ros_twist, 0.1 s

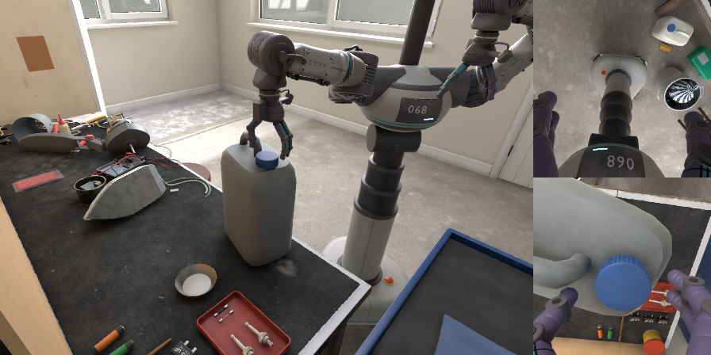R 363 -404 273, 0 0 -100, 55 84 0, 62, tips 0 -37 96, 8 36 97, -8 36 97. L 276 -3 360, 0 0 -100, 0 -100 0, 83, tips 0 50 96, 8 -49 97, -8 -49 97. Camera 891 -415 528, -85 2 -52, 1 100 2

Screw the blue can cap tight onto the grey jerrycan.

right_twist: {linear: {x: -0.085, y: 0.051, z: 0.146}, angular: {x: 0.00, y: 0.00, z: 0.00}}
right_gripper: {position: 0.067}
right_thumb: {thumb_x: 0.000, thumb_y: 0.000, thumb_z: 0.000}
right_index: {index_x: 0.000, index_y: 0.000, index_z: 0.000}
right_middle: {middle_x: 0.000, middle_y: 0.000, middle_z: 0.000}
left_twist: {linear: {x: 0.000, y: 0.000, z: 0.000}, angular: {x: 0.00, y: 0.00, z: 0.00}}
left_gripper: {position: 0.083}
left_thumb: {thumb_x: 0.000, thumb_y: 0.000, thumb_z: 0.000}
left_index: {index_x: 0.000, index_y: 0.000, index_z: 0.000}
left_middle: {middle_x: 0.000, middle_y: 0.000, middle_z: 0.000}
